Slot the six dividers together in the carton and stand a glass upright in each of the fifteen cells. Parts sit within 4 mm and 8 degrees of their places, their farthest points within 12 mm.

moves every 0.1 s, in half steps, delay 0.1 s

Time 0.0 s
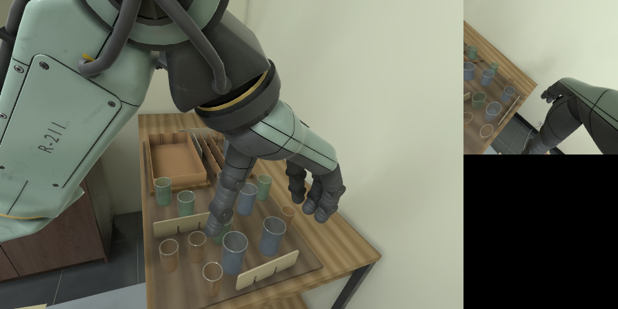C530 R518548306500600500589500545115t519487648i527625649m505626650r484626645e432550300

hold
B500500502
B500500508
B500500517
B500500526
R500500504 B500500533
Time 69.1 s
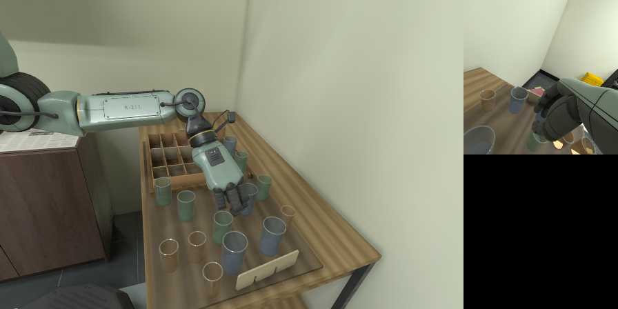C530 R517595355526596505542494410017t519538648i531574650m508574649r487548580e402541360

R565502416500500496500
R564508421500500494500
R556520429500498494500
R538538453
R520548476
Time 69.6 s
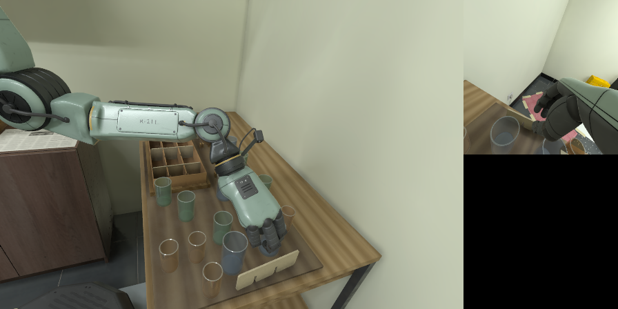C530 R533598334529595506544492410017t519538648i531574650m508574649r487548580e415536355

R507544493
R500532500
R498518502
R500508500
hold
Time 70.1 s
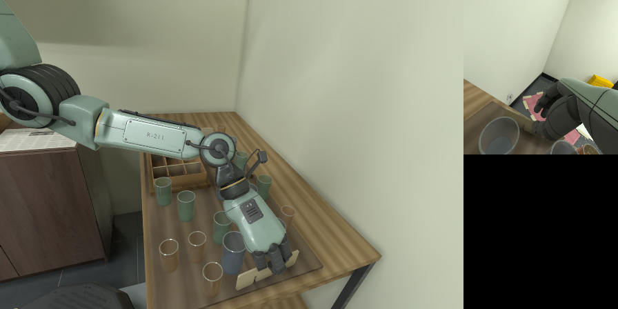C530 R535607332530595506544492410017t519538648i531574650m508574649r487548580e417535355

hold
hold
R500510502
R500522500
R500528500
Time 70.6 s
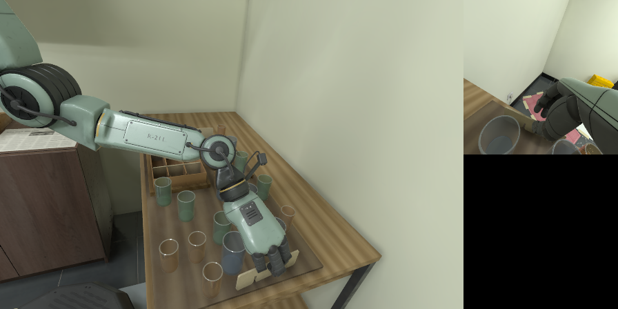C530 R535609332530595506544492410017t519538648i531574650m508574649r487548580e418534355

R500528500
R500520500
R498510500
R498504500
hold
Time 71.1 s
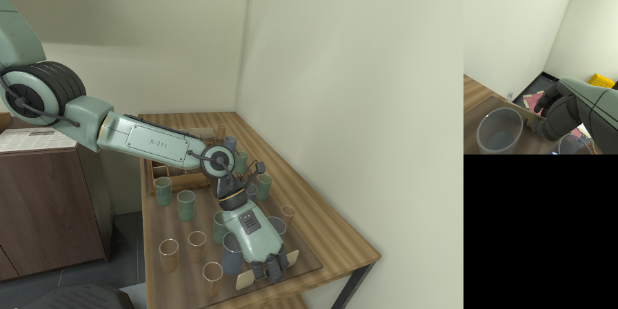C530 R535614332530595506544492410017t519538648i531574650m508574649r487548580e420533355

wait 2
Rt500503500i500497500m500497500
Rt500504500i500495500m500496500
Rt500504500i500495500m500496500
Rt500504500i500495500m500496500
Rt500503500i500495500m500496500
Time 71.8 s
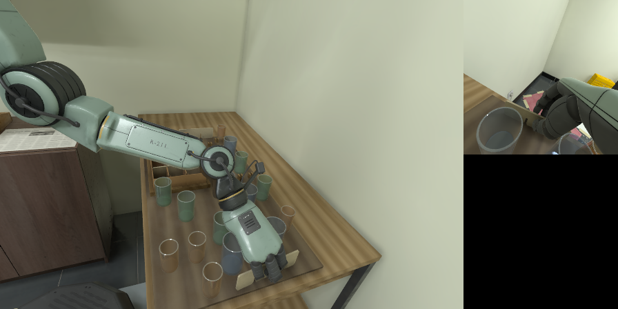C530 R535614332530595506544492410008t520542648i531569650m508570649r487548580e420533355

Rt500503500i500495500m500496500
Rt500504500i499495500m500496500
Rt500499500m500496500
R500500500t500503499i499498499m500499500
Rt501509497i499496498m500498498r500501498
